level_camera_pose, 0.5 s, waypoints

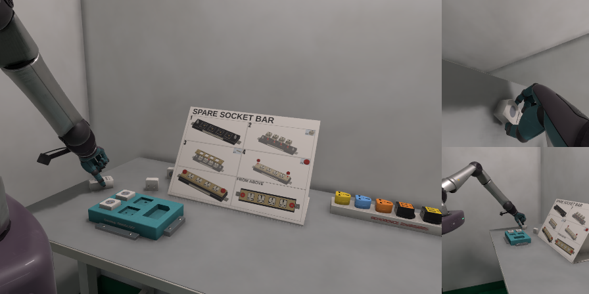R -372 384 885, 36 91 22, -52 0 85, 23, tips 15 20 124, 16 73 125, 6 44 72, -10 40 65, -21 40 58. Base. Camera 412, 1 28 96, 100 -5 0
R407596471536591522448500585023t500500500i500500500m500500500r500500500l500500500 B500500500

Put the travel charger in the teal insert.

R408586471537591521451500587007t502528492i503472492m500500494r500500494l501501496
